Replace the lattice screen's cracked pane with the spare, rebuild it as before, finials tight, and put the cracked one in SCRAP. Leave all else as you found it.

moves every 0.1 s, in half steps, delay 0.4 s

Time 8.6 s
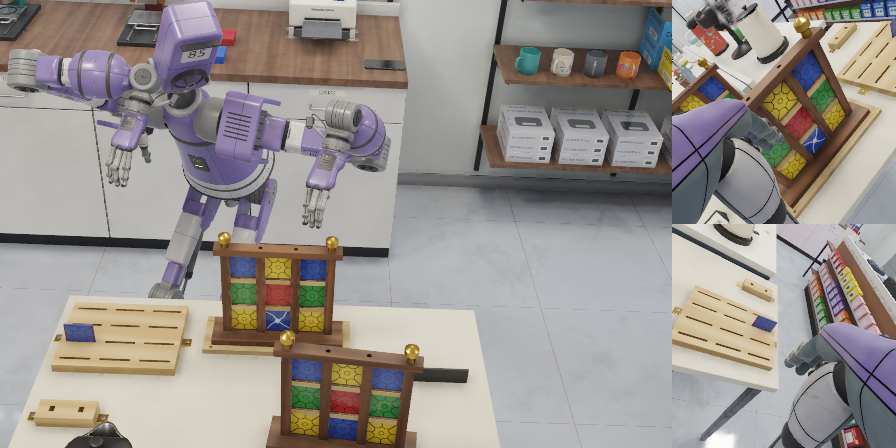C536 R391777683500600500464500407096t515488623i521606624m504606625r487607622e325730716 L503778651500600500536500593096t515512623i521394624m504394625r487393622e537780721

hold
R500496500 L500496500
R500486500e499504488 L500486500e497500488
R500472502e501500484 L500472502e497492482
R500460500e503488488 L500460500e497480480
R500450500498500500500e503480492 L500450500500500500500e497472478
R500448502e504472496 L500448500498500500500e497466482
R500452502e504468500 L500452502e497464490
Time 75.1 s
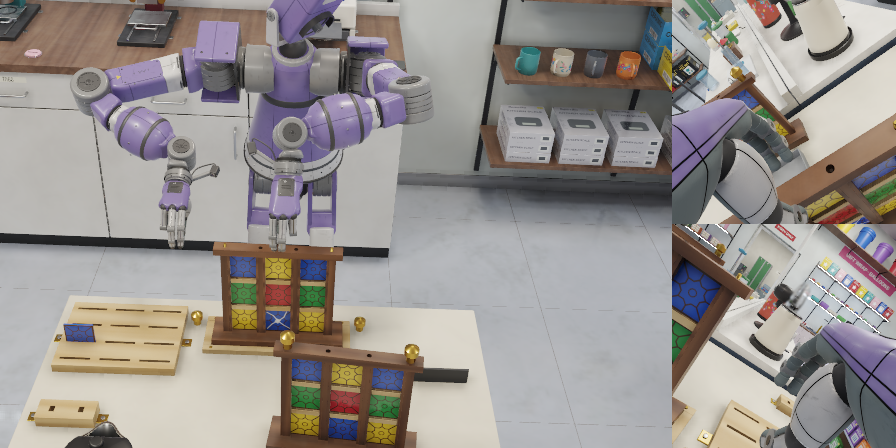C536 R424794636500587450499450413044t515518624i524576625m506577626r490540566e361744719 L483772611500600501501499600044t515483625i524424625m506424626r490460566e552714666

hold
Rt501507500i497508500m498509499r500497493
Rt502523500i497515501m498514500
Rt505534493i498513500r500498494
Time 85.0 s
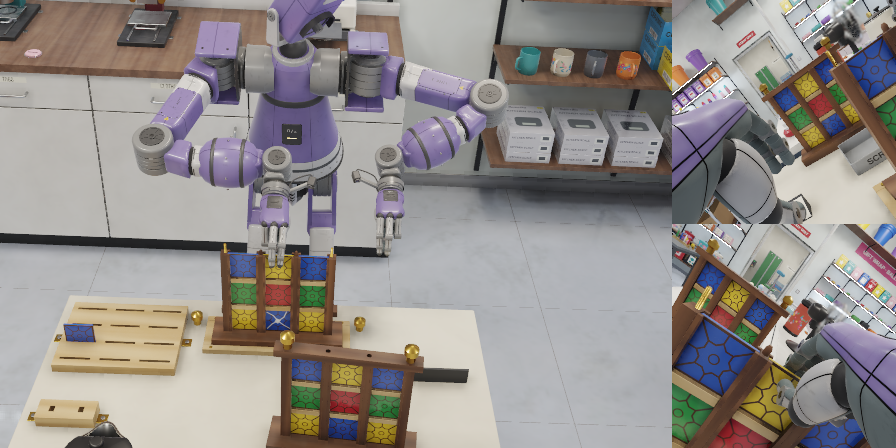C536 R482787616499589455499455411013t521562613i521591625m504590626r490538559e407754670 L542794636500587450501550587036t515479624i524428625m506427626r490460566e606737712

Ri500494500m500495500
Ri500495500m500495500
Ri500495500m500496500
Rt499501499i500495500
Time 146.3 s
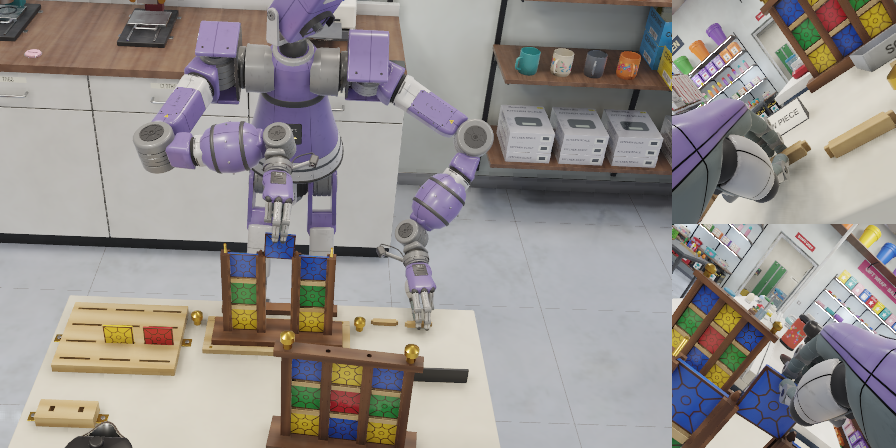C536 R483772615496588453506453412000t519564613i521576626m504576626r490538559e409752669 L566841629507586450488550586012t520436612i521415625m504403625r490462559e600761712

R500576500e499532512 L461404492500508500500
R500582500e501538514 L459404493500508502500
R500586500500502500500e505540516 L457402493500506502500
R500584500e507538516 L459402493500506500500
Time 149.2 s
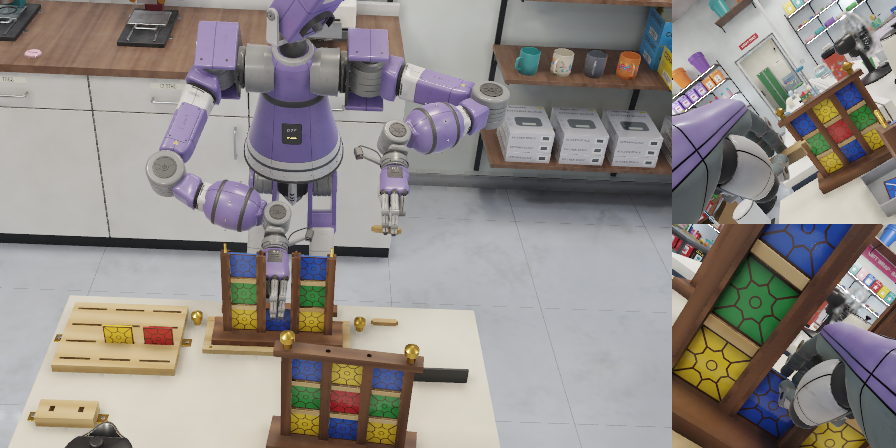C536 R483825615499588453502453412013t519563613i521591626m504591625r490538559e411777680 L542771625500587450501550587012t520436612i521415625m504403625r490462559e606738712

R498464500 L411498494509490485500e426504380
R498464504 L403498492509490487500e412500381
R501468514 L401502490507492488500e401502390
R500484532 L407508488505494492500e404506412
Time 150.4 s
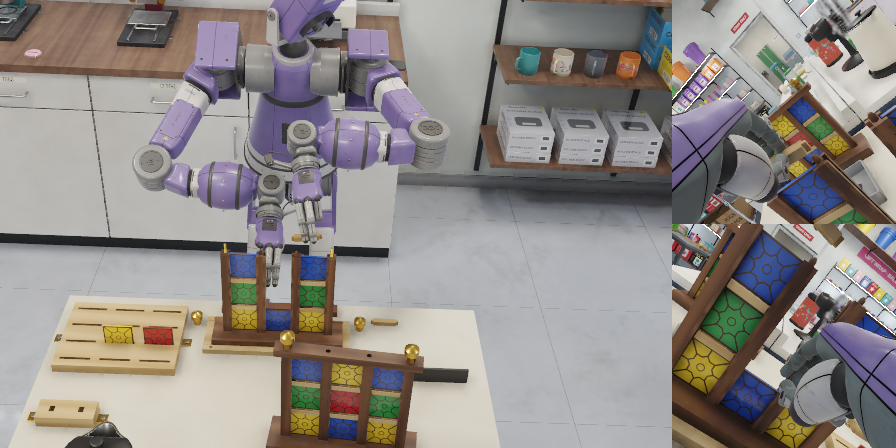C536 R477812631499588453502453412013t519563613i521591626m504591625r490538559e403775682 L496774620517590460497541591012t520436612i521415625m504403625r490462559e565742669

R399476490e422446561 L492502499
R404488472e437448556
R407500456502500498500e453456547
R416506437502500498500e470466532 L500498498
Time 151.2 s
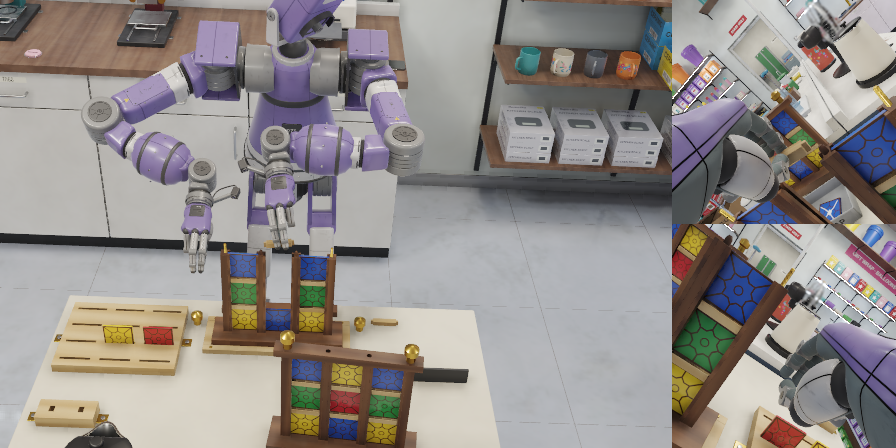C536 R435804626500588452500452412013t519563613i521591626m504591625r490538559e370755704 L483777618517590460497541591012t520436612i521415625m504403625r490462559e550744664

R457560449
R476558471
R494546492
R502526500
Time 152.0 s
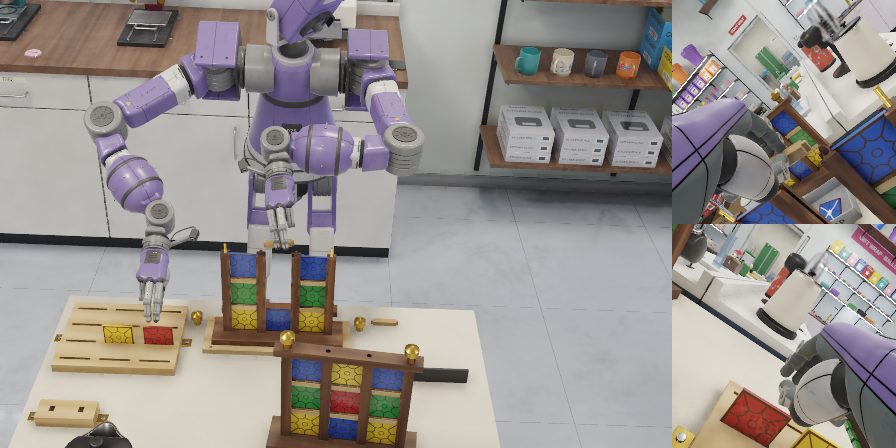C536 R415821605500589455499455411013t519563613i521591626m504591625r490538559e372757702 L483777618517590460497541591012t520436612i521415625m504403625r490462559e550744664

R502524494 L500518502496498500500
R502530494 L500518498
R500530496 L502512494498500500500
R502530500 L502512494
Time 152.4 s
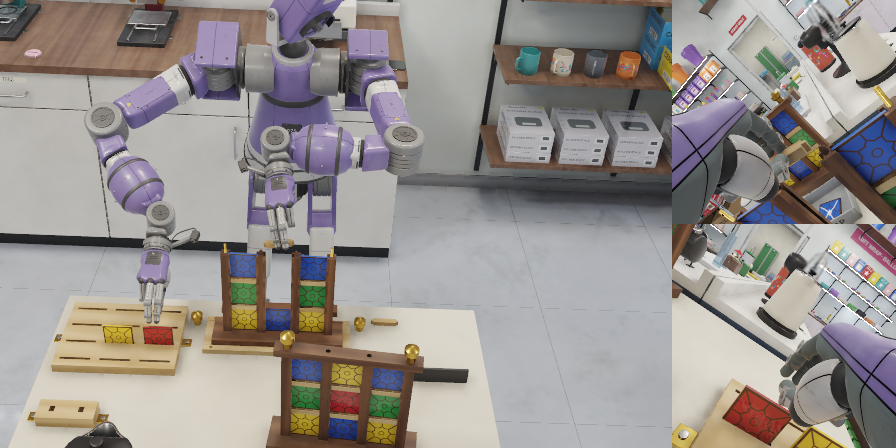C536 R415821605500589455499455411013t519563613i521591626m504591625r490538559e372758702 L483777618517590459497542591012t520436612i521415625m504403625r490462559e550744664

R500528500 L500510494
R500520498 L498506496
R500514496 L496504500
L496506502500500504500
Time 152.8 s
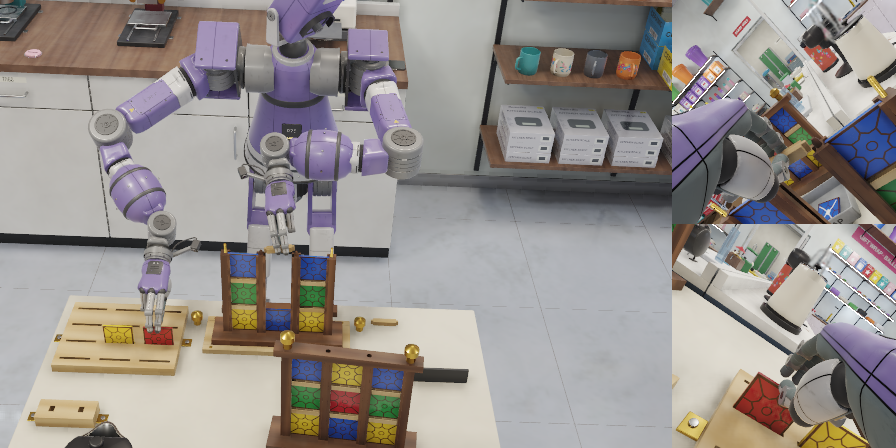C536 R416828603500589455499455411013t519563613i521591626m504591625r490538559e375762701 L484780617517589458496543590012t520436612i521415625m504403625r490462559e550746664

L498506502501500508500
L502506500499500510500
L502508500499500510500
hold
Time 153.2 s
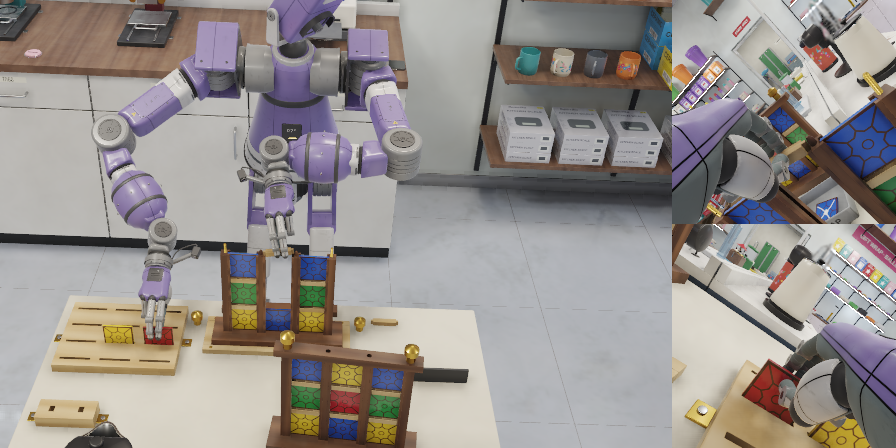C536 R416832603500589455499455411013t519563613i521591626m504591625r490538559e376765700 L483782617517589458496543590012t520436612i521415625m504403625r490462559e550747664

L500502502500500502500
hold
hold
Rt501503497i500495500m500493500
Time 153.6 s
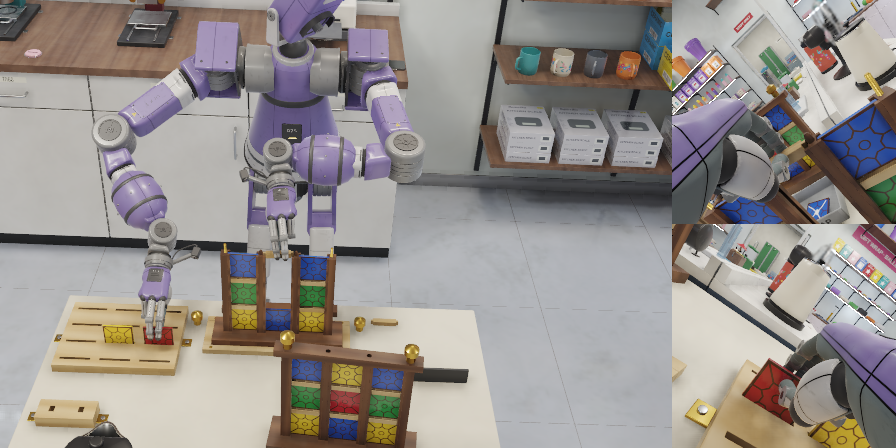C536 R416832603500589455499455411013t519563613i521591626m504591625r490538559e377765700 L483784617511590458493543590012t520436612i521415625m504403625r490462559e552749665

Ri500492500
Ri500492500m500494500
Ri500492500m500494500
Ri500493500m500494500
Ri500493500m500494500
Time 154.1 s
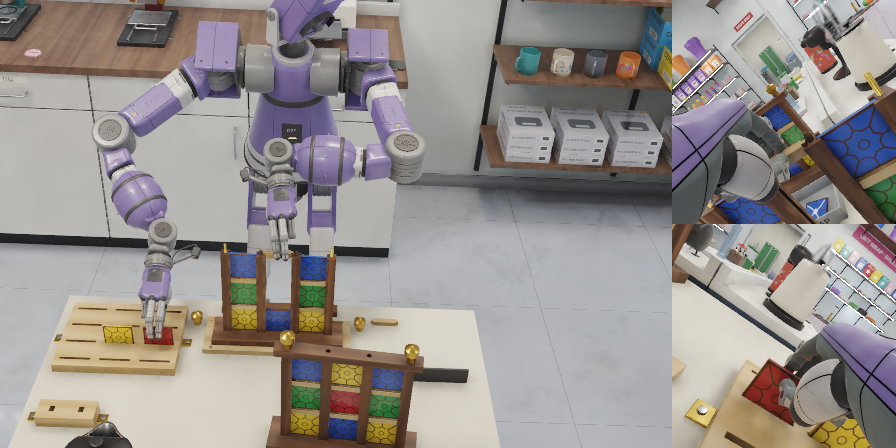C536 R416832603500589455499455411008t520565611i521588626m504587625r490538559e377765700 L483784617510590458493543590012t520436612i521415625m504403625r490462559e552750665

Ri500493499m500496500
Rt500501500i500492499
Rt500502500i500492499m499497500
Rt501504499m499496499
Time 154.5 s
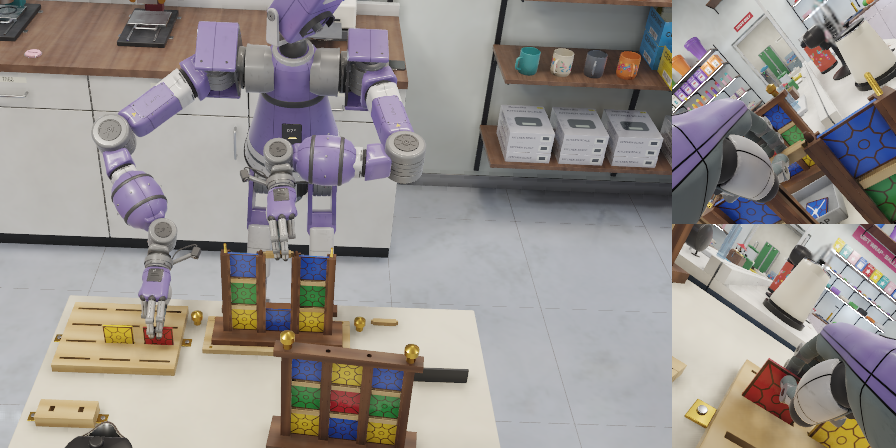C536 R416832603500589455499455411000t520566610i521579626m504580625r490538559e377765700 L483784617510590458493543590012t520436612i521415625m504403625r490462559e552750665

Rm499495499
Rm500495499
R500500500 L500502498
R500488500e496484494 L500506498500500504500
R500472498e492476495 L502512500501500508500
R500446498 L502512500501500508500
R502424500 L502518500499500508500
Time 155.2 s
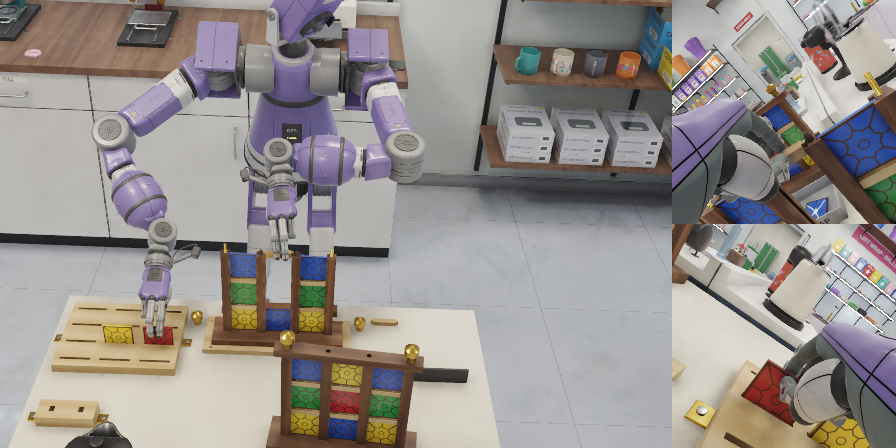C536 R416832603500589455499455411000t520566611i521577625m503577626r490538559e376765700 L483784617510590458493543590012t520436612i521415625m504403625r490462559e552750665

R500408500 L502534500
R502402502 L502554500e502522508
R508400505 L500570500500502500500e499526508
R513398509498500500500 L500580500e499536510
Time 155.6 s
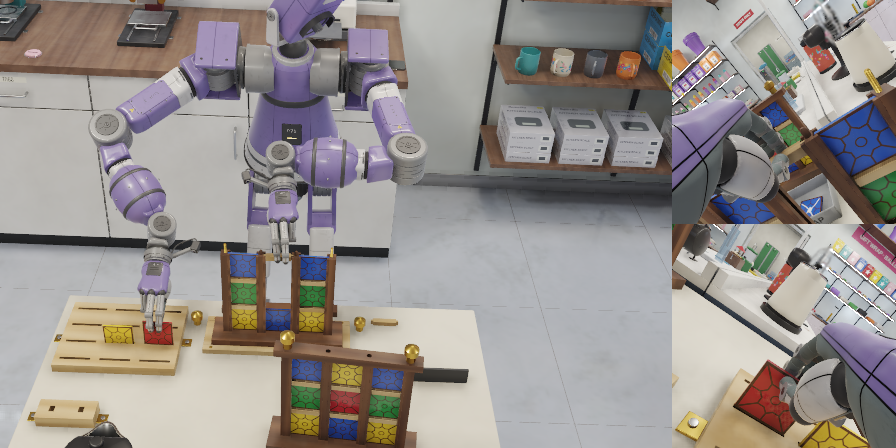C536 R416825603500589455499455411000t520566612i521577626m503576626r490538559e374760700 L483786617507591458491542590012t520436612i521415625m504403625r490462559e553751666

R519400517496500500500 L500586502e497542512
R523402521496500500500 L500582502e495538514
R523402521496498500500 L502576500500502502500e495534514
R523410519496498500500 L502566500e495530512
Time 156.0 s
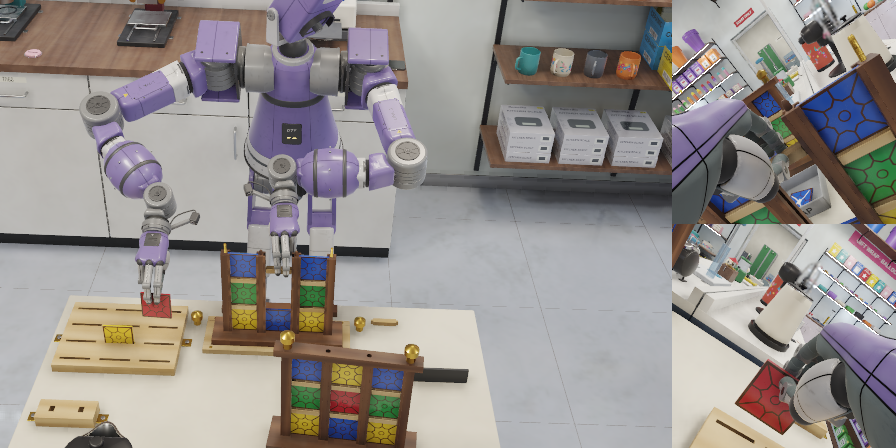C536 R417804603500589455499455411000t521566612i521577626m503576626r490538559e370750702 L483796617504590457491543590012t520436612i521415625m504403625r490462559e554756668

R519430515496500500500 L502546500
R513452509 L500524500
R506478506 L500510500
hold
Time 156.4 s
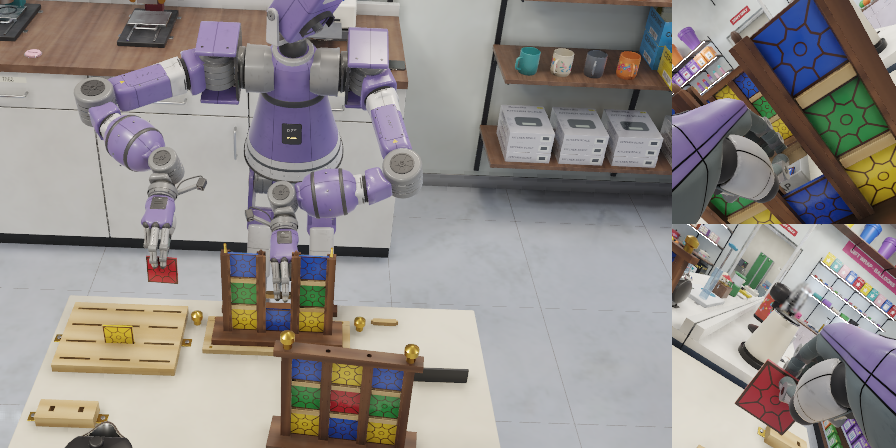C536 R421782607500588452500452412000t521565612i521577626m503576626r490538559e367742705 L483814617504590457492543590012t520436612i521415625m504403625r490462559e553765671

hold
Lt499502502i500492500
Lt499504503i500489500
Lt499505504i500486499
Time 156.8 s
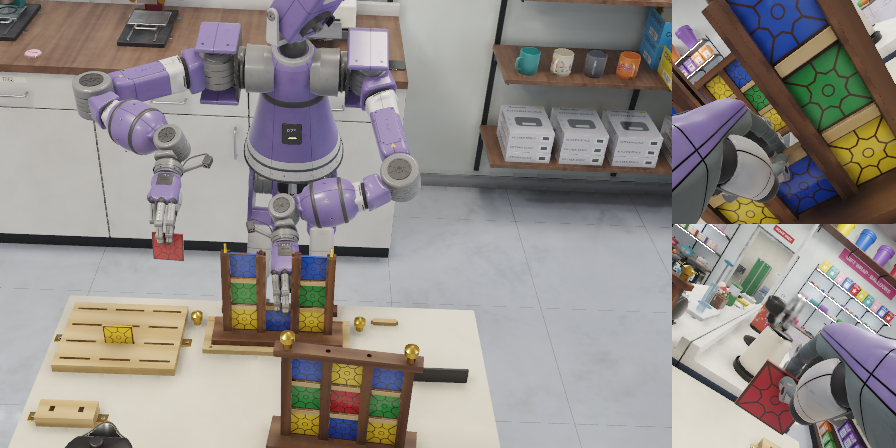C536 R424771610500587451500451413000t521565612i521577626m503576626r490538559e367739705 L483821617503590457492543590012t520436612i521415625m504403625r490462559e552768672

Lt499502501i500490499
R500500500498500500500 Lt500499499i500497500
Lt500497498i500501501
Li500503501
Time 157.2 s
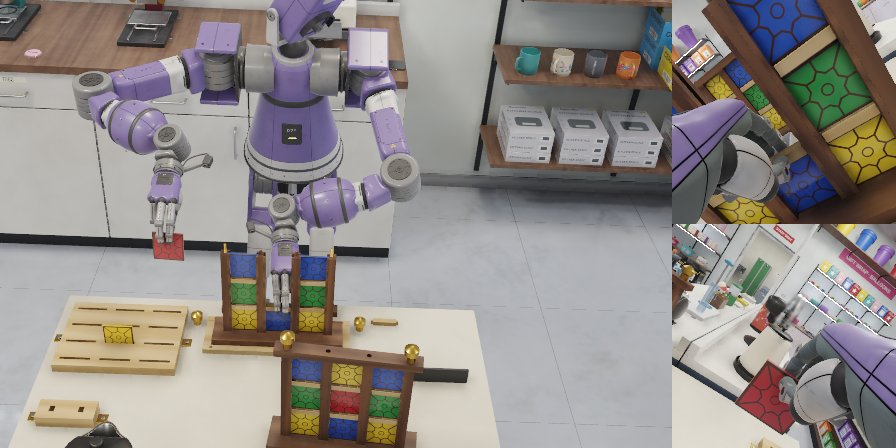C536 R424771610500587451500451413000t521565612i521577626m503576626r490538559e367739705 L483821617503590457492543590018t520438614i521407625m504403625r490462559e552768672

hold
hold
hold
hold
R516490499502500502500 L500494502
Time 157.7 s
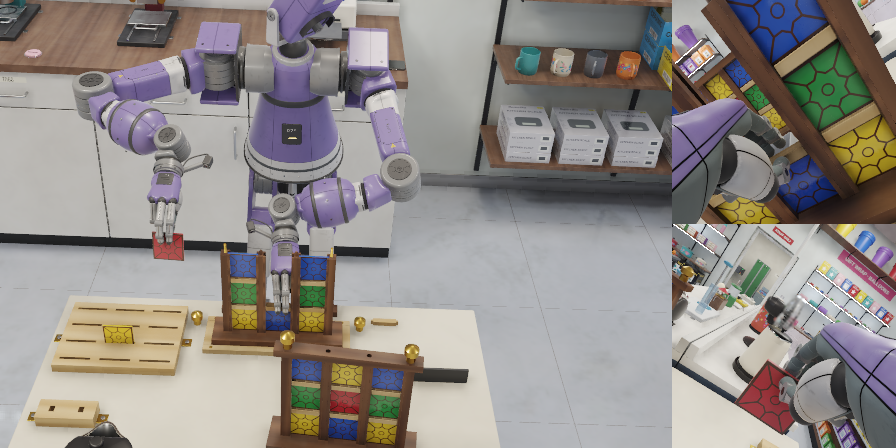C536 R424771610500586450500450414000t521565612i521577626m503576626r490538559e367739705 L483821617503590457492543590020t519437613i521402626m504403625r490462559e552768672

R538480500504500504500e518486467 L500488506
R564468502506500508500 L500480506
R582460503507500510500 L501476508
R594462504507500510500 L502480524
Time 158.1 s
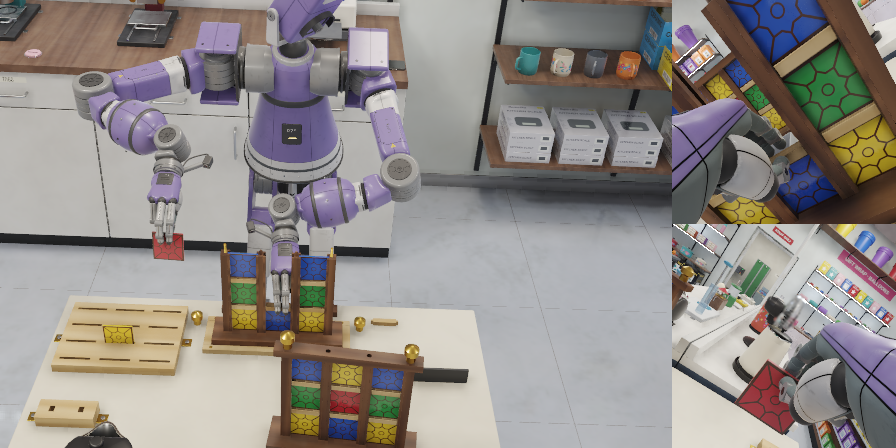C536 R424771610500587450500450413000t521565612i521577626m503576626r490538559e367739705 L483821617503590457492543590019t519437613i521403626m504403625r490462559e552768672

R599470506506500508500e569478422 L503488542e508498501
R595484510504500506500e570482431 L512492557e516500505
R593496514502500504500e572490439 L528490566498502498500e533502512
R589508516e571500447 L559486548498504498500e564490522
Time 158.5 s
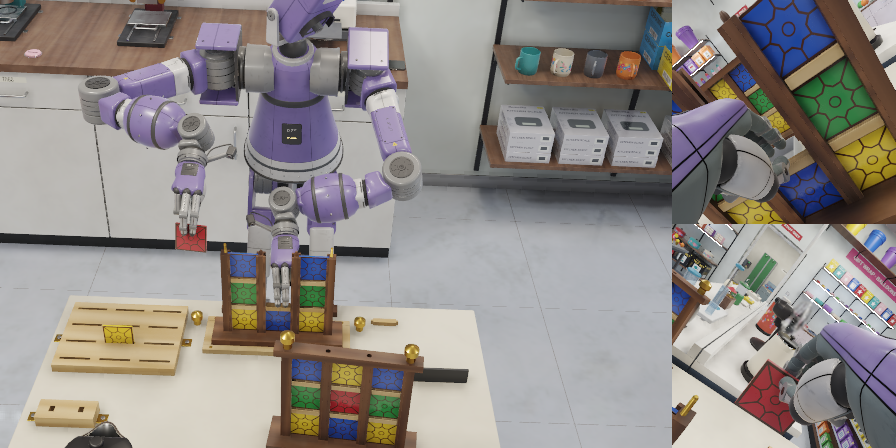C536 R439764610495589454502454411000t521565612i521577626m503576626r490538559e373736694 L483817619503590457492543590019t519437613i521403626m504403625r490462559e553767672

R589512518e575504451 L586480527496506498500e590474532
R587516517e575506457 L599478512494506500500e603464542
R583516517 L603480510494506500500e604460554
R565512514 L607486509496504498500e600458566
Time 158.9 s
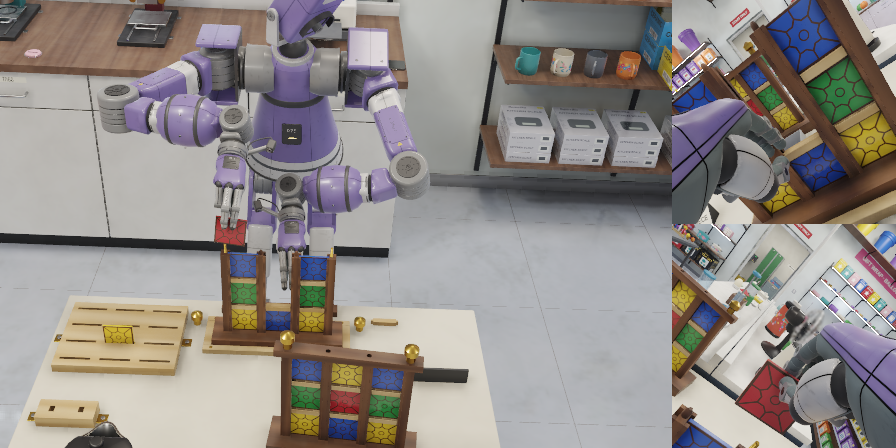C536 R460761613491590457504457410000t521565612i521577626m503576626r490538559e388733678 L488814632503590456493544590019t519437613i521403626m504403625r490462559e557767673

R541506509500500500500 L605494507496502498500e589462573
R522506505 L605512505496498500500e575472575
R508504501 L598528502498494500500e556482569
R502500500 L594546500498490498500e538494556
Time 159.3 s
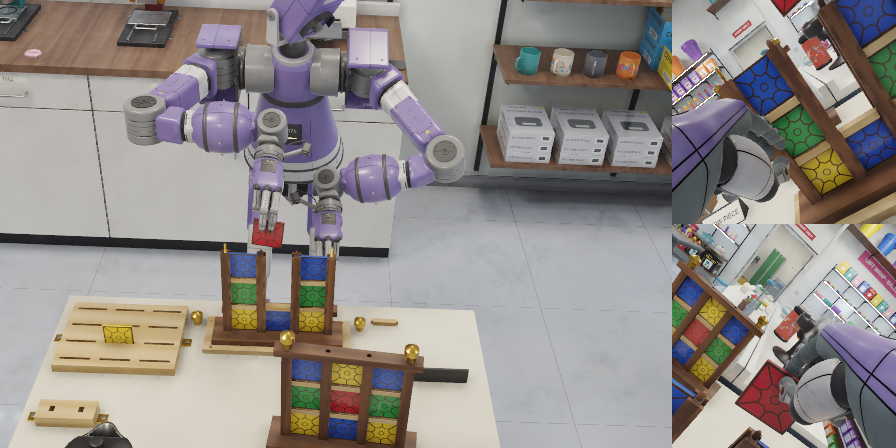C536 R479764616491590457504457410000t521565612i521577626m503576626r490538559e404734668 L510810634501588453497548588019t519437613i521403626m504403625r490462559e579760682

L584564499500488498500e520506539
L566578498500488500500e507518520
L552584499500490500500e494528504
L526570498e488528495
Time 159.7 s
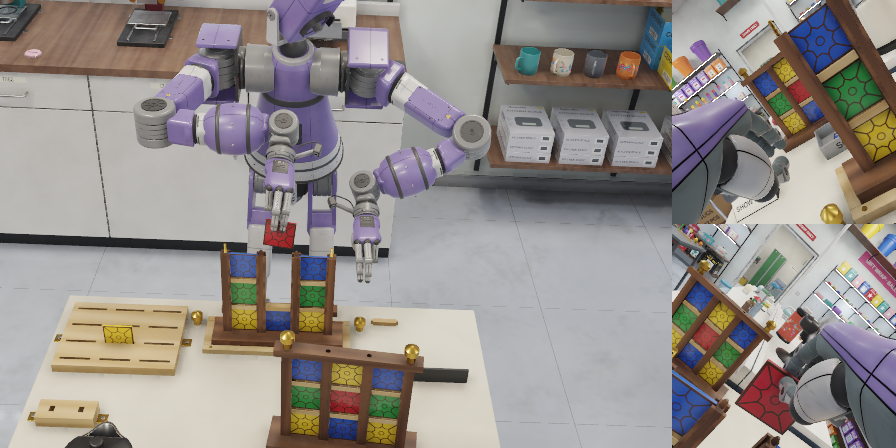C536 R483765617491590457504457410000t521565612i521577626m503576626r490538559e410734666 L533813635503587450495550587019t519437613i521403626m504403625r490462559e596753698

L508548499e488522493
L500526500
L500510502
hold
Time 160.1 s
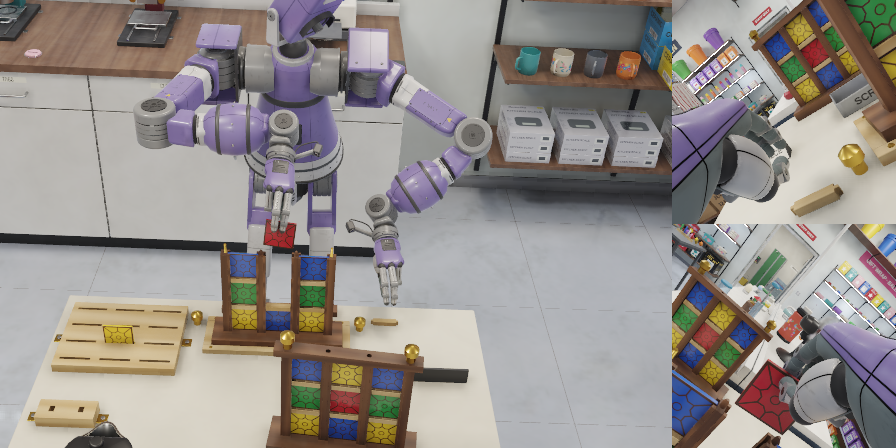C536 R483765617491590457504457410000t521565612i521577626m503576626r490538559e410734666 L546830634507587451489550586019t519437613i521403626m504403625r490462559e598757703

hold
Lt501497497
hold
hold
hold
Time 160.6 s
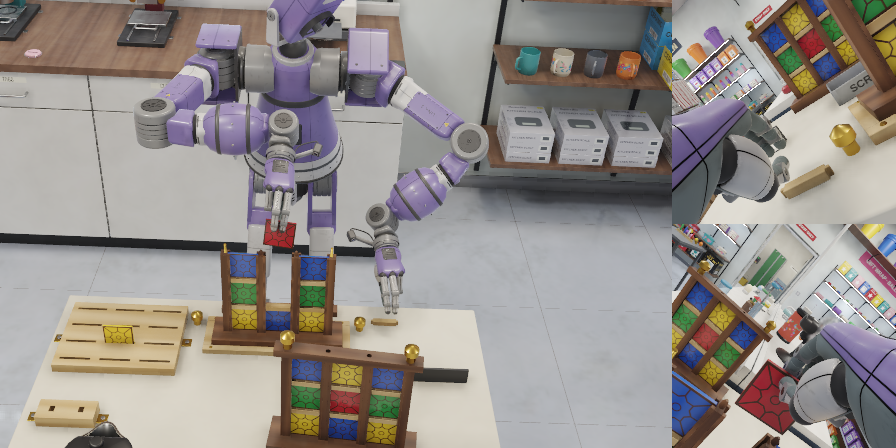C536 R483765617491590457504457410000t521565612i521577626m503576626r490538559e410734666 L547835635507587451489550586019t519437613i521403626m504403625r490462559e596760702

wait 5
R498508498504494500500 L500518500500504500500
R498516498506488500500 L500534500500508500500
R498516496504490500500 L498540500500510500500
R500512494 L498536500
R499508492 L500528498
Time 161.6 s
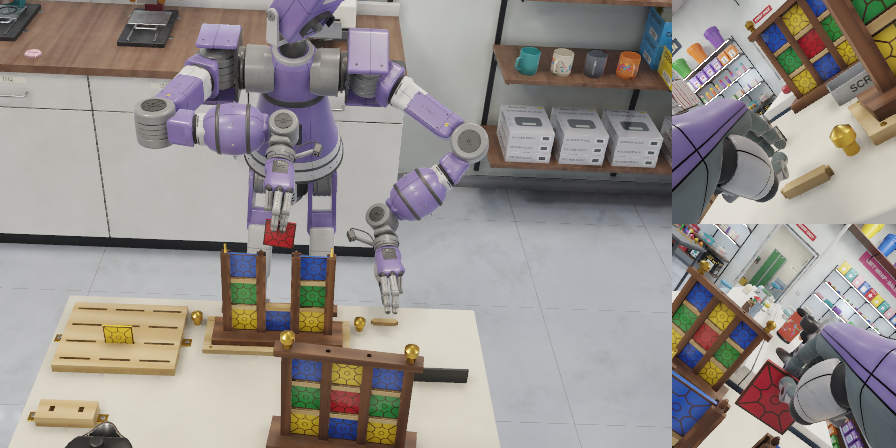C536 R483765617492590457504457410000t521565612i521577626m503576626r490538559e410734666 L547835634507587451489550586016t520434610i521403626m504403625r490462559e596760702

R502506494 L500520496
R502506498 L500510496
R504504500
R504504502 L500500500
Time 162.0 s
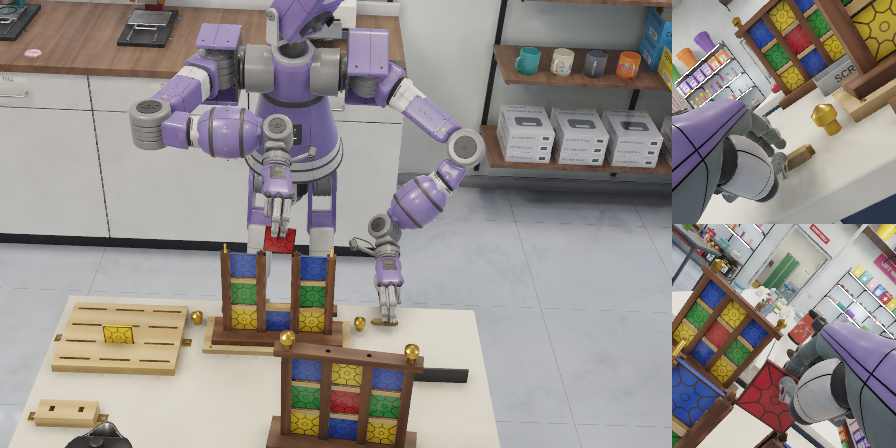C536 R483769616494591459509460409000t521565612i521577626m503576626r490538559e408736667 L546844634504587451494550587016t520434610i521403626m504403625r490462559e594764702

R502506502
R498508502500500498500 L500500500500502500500
R496508500500500494500
R496506500
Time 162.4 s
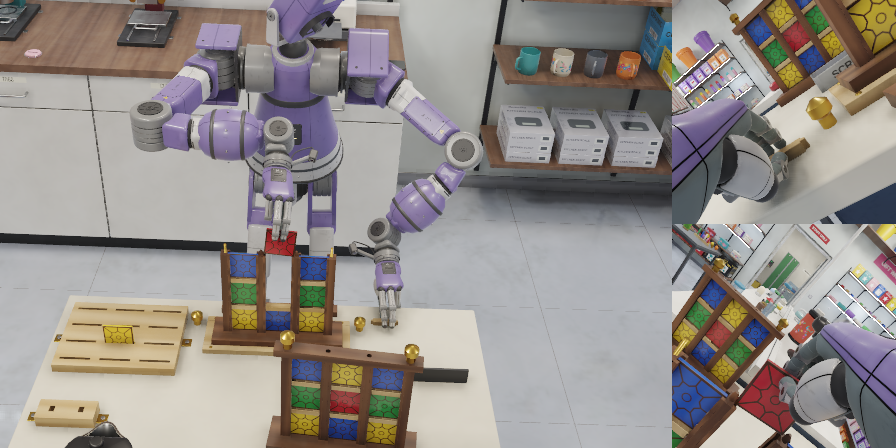C536 R483770615494591459509460409000t521565612i521577626m503576626r490538559e408737667 L546846634504587450493550587016t520434610i521403626m504403625r490462559e593765701

hold
hold
Li500505500
Li500508500
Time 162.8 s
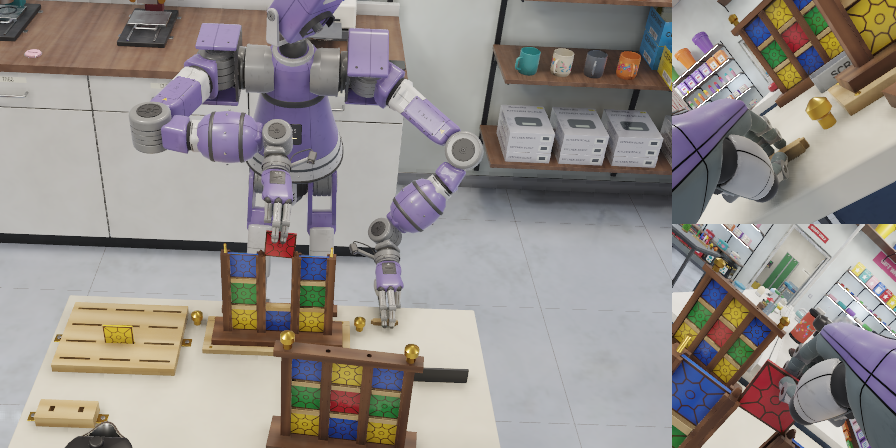C536 R483772616496591459508459409000t521565612i521577626m503576626r490538559e407738667 L546846634504587450494550587016t520434610i521403626m504403625r490462559e593765702

Li500508500
Li500507500
Li500506500
Lt501499500i500508499
Li500509499
Lt501498499i499510499
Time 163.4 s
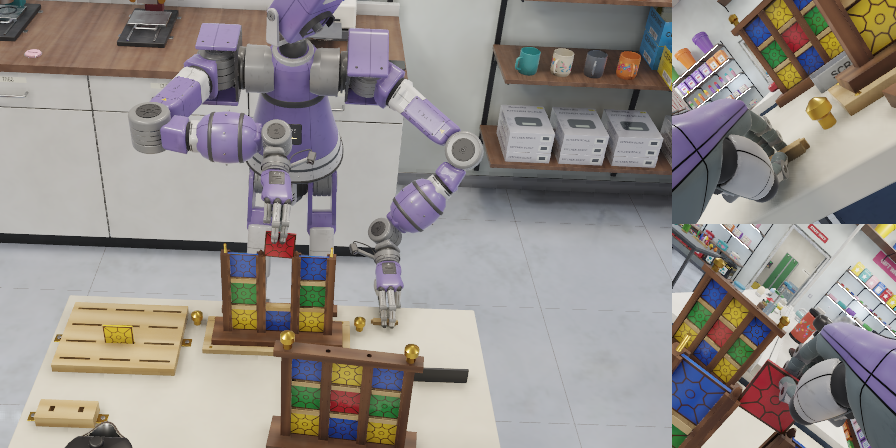C536 R483772616496591459508459409000t521565612i521577626m503576626r490538559e407738668 L546846634504587450494550587013t520434610i521410626m504403625r490462559e593765702

Lt501497498i499511499
Lt501496497i499511500
Lt501495496i499512500
hold
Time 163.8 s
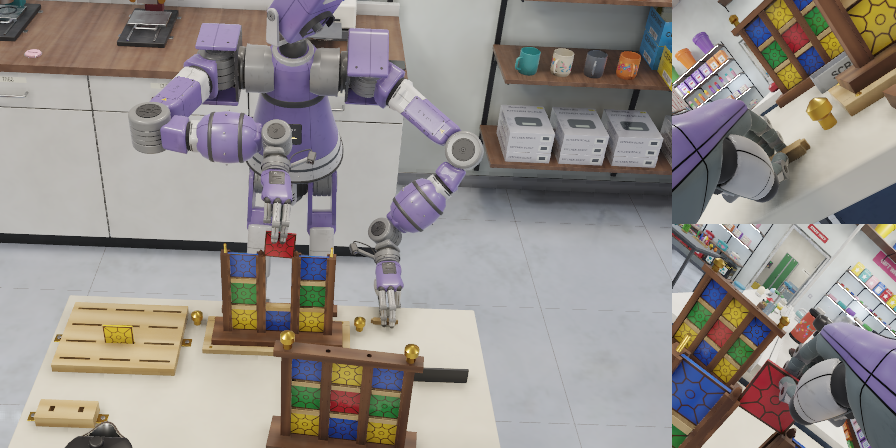C536 R483771616496591459508459409000t521565612i521577626m503576626r490538559e407738668 L546845634504587450494550587011t520435611i521414625m504403625r490462559e593765702

L500498500
R500506500498500496500 L500482500e506486498
R498510500496500494500 L500460500e512474501
R496512500496500492500 L500434498e523462513
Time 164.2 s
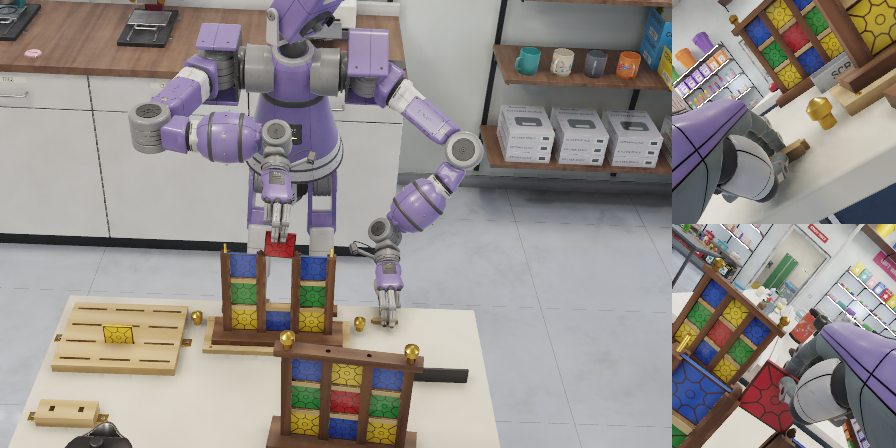C536 R483772616496591459508459409000t521565612i521577626m503576626r490538559e407738668 L546845634504587450494550587011t520435611i521414625m504403625r490462559e593765702

R496514500496500492500 L500412496e529454518
R496520500496500494500 L498402494e529450520
R496530500498498496500 L495400490500502500500e525452520
R498552500 L493398486500504500500e521452521
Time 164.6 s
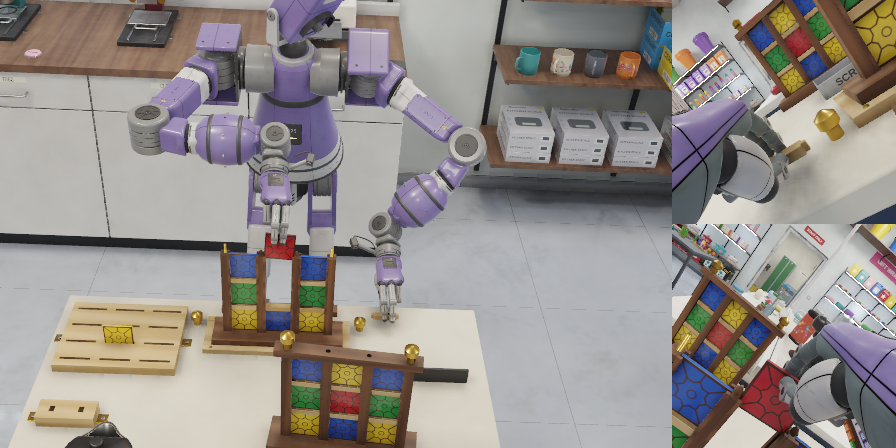C536 R483773616499590457507457410000t521565612i521577626m503576626r490538559e406740668 L546840634504587451494550587012t520436611i521415625m504403625r490462559e595762702

R500574500 L491404487500504500500e519458519
R500584500500502500500 L493400484498504500500e515458517
R500588500 L493400486500504500500
R500580500e506542508 L491398487500504500500
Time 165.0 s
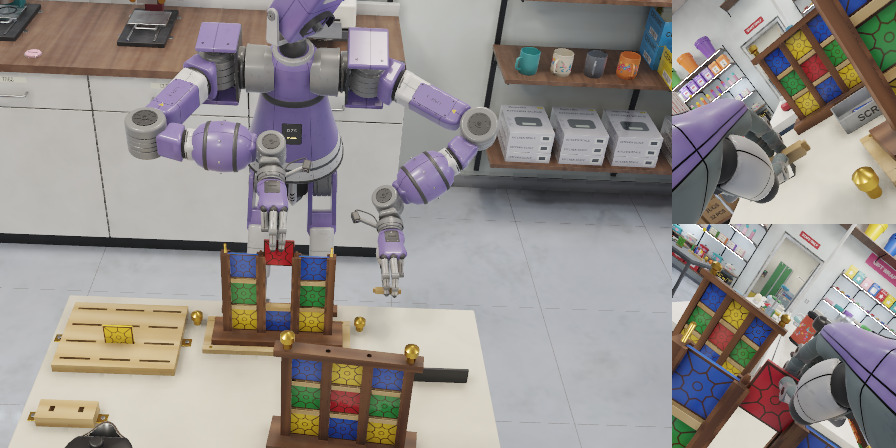C536 R482779616503589455506455411000t521565612i521577626m503576626r490538559e404743670 L546818632503587451495550587012t520436611i521415625m504403625r490462559e601751706

R500572502e506536506 L491404487500504500500
R500550500e506524506 L493400484
R500528500e502514506 L493406486500504502500
Re500506502 L493432490
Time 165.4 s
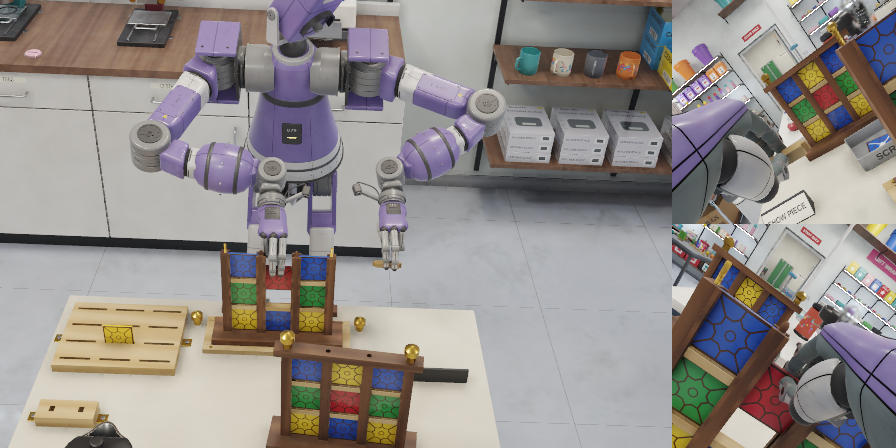C536 R482797616502589455505455411000t521565612i521577626m503576626r490538559e405753671 L544796629502587450498550587011t520436611i521415625m504403625r490462559e604742710

R500504502 L496456492500502500500
L498476496
hold
L502500500
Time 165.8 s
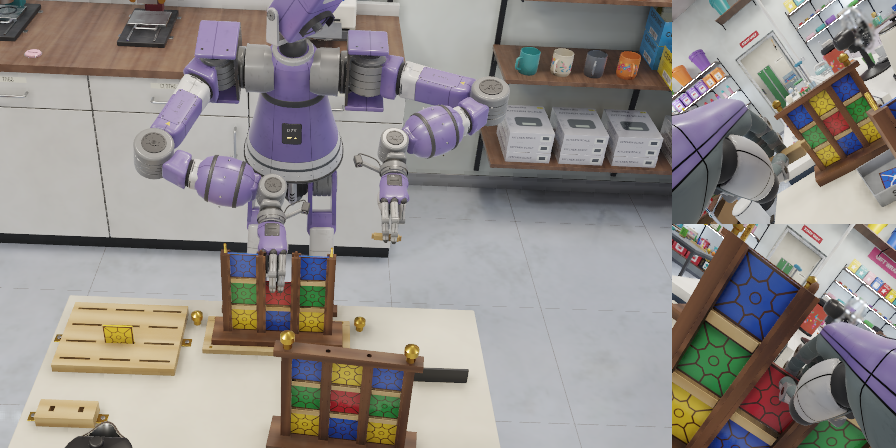C536 R482806616502589455505455411000t521566612i521577626m503576626r490538559e406758672 L542775626500587450500550587012t520436611i521415625m504403625r490462559e606735712

hold
hold
hold
Rt499497502i500508500m500507501
Rt499495503i499508500m500508501
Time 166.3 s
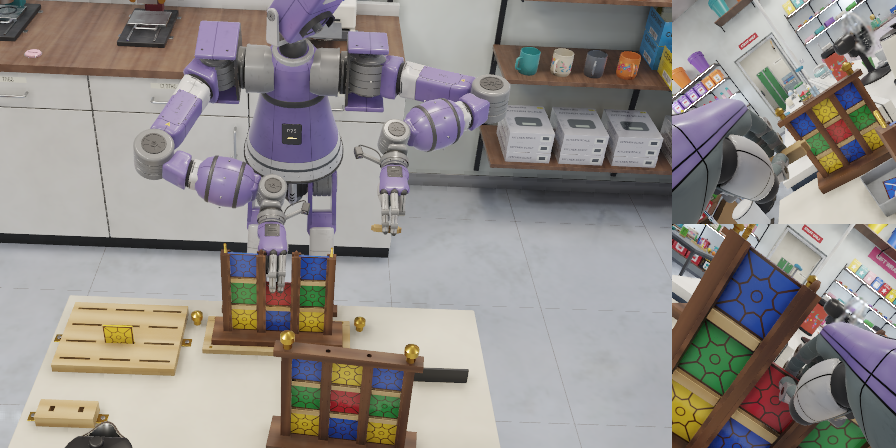C536 R482806616502589455505455411000t521566612i521577626m503576626r490538559e406759672 L542771626500587450500550587012t520436611i521415625m504403625r490462559e606734712

Rt498494504i499508500m501508501
Rt499498502i500508500m500506500
Rt500501499i500507500m500505499
Rm500504499
Rt501502498i500501500m500504499
Rt500501499
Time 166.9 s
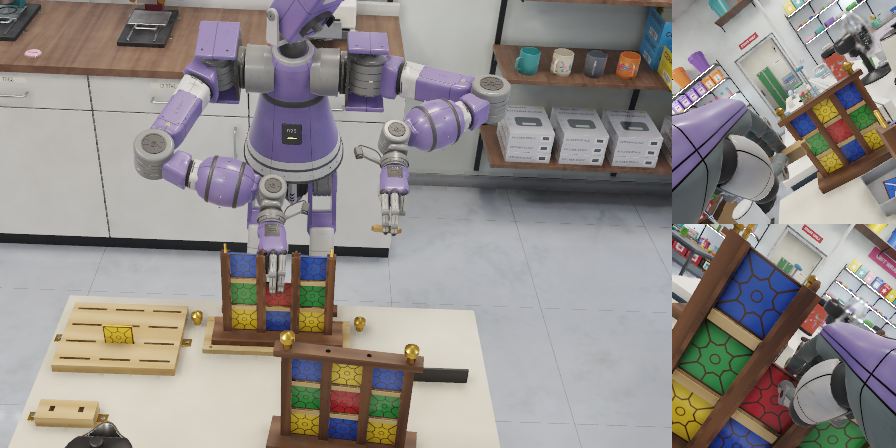C536 R482806616502589455505455411008t520561614i521585626m504584627r490538559e406759672 L542771626500587450500550587012t520436611i521415625m504403625r490462559e606734712

hold
hold
R500496502
R498488504 L496500500
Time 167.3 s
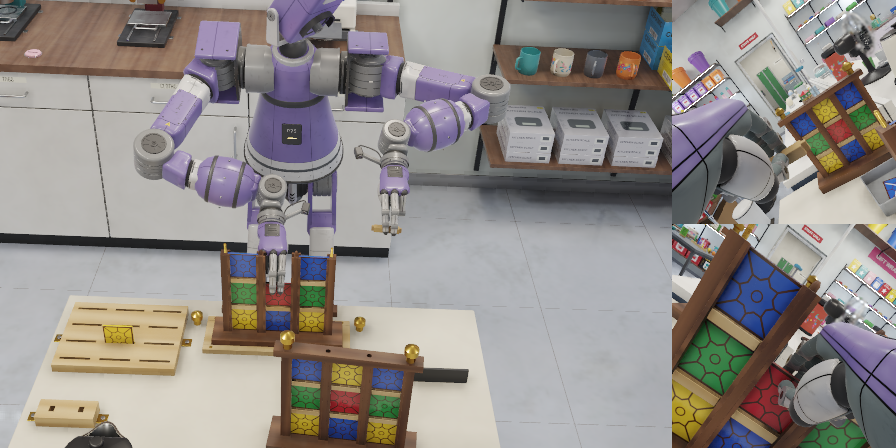C536 R482806616502589455505455411013t520563613i521591626m504590625r490538559e406759672 L542771626500587450500550587012t520436611i521415625m504403625r490462559e606734712

R498472502 L482498499502498496500
R500460502 L460498499503494492500
R500464506e496478494 L432498494507492490500e452486405
R499474516e496482496 L409498494511490487500e426480380
R498484536e494496502 L401500492509490485500e408482380
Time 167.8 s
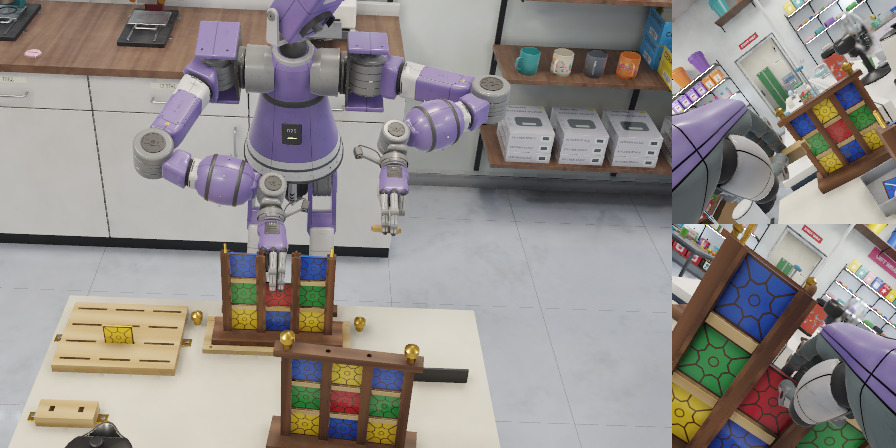C536 R482804616502589455505455411013t520563613i521591626m504591625r490538559e406758672 L541771626500587451500549587012t520436611i521415625m504403625r490462559e606734712

R495492554e490506507 L401504490507492488500e401488392
R476500560498502500500e475508514 L409508488505494492500e404496414
R451504555e455504525 L411510486504496496500e407502430
R424508537498504500500e432498538 L413512485e412506445
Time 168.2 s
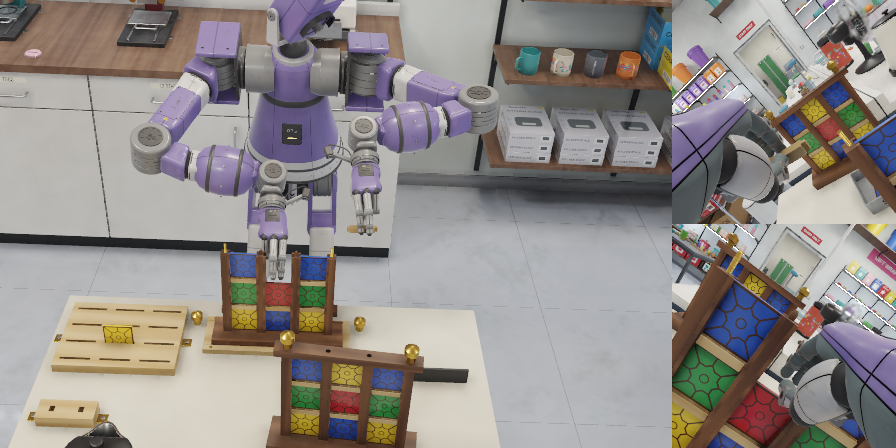C536 R482797619502589455505455411013t520563613i521591626m504591625r490538559e405754671 L525771625511589456499544590012t520436611i521415625m504403625r490462559e596731693

R405512520496504500500e417492553 L413514483e415510453
R396514511496504500500e410486566 L415516483e415512461
R394514507498504500500e414482572 L421514485e422512471
R396514499498504500500e421476575 L441510488e441508480
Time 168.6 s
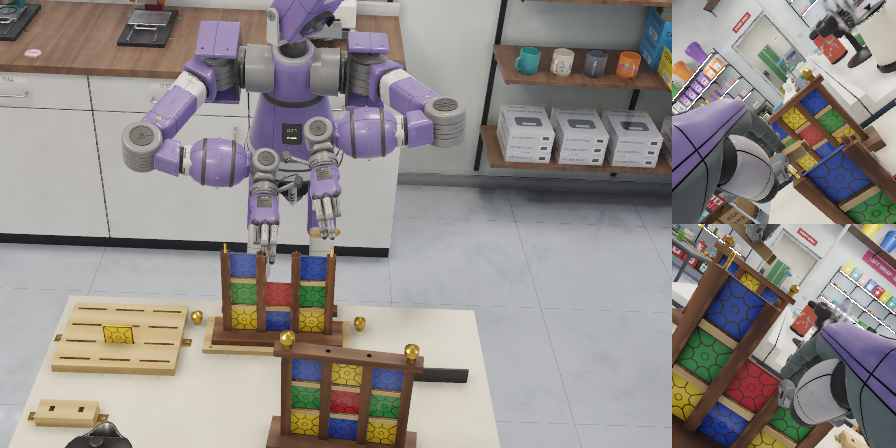C536 R475797631502589454504454411013t520563613i521591626m504591625r490538559e399755675 L506773622517590460497541591011t520436611i521415625m504403625r490462559e574730673

R397514488498504500500e431474577 L461508492
R400514474e444472572 L480502495
R403514462e458474561 L492502499
R407514452502502500500e469478548 L498502498
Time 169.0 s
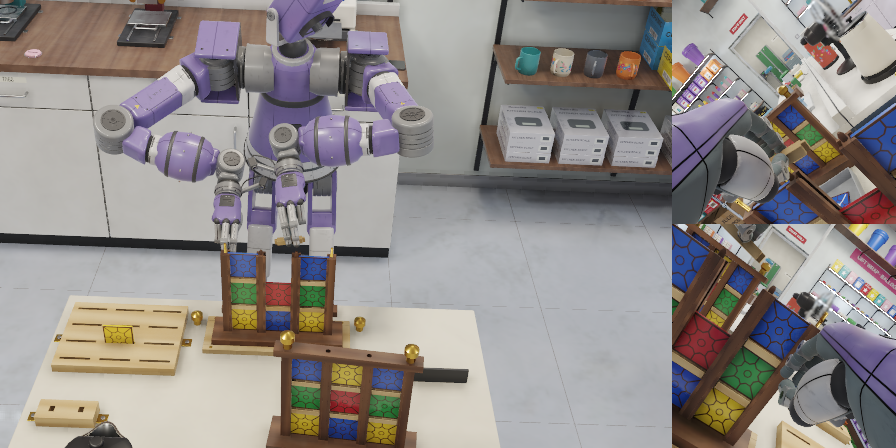C536 R451800634500588452501452412013t520563613i521591626m504591625r490538559e380753689 L487776619518590460497541591011t520436611i521415625m504403625r490462559e555732665

R410516446504502500500e478482535
R412514443504500500500e487484523
R410516442e491492517
R410516442502500500500e496494506
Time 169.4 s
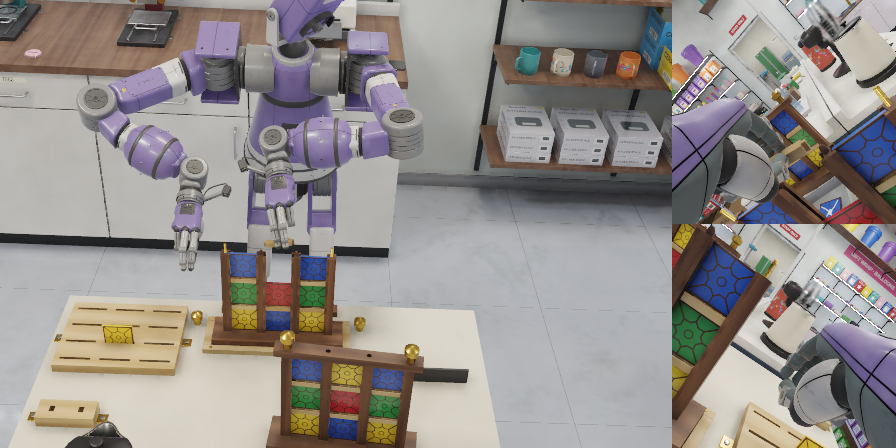C536 R429804627500587451500451413013t520563613i521591626m504591625r490538559e368747705 L483777618517590460497541591011t520436611i521415625m504403625r490462559e550733663

R414520443504500500500
R425536449
R439556460502500500500
R469558480
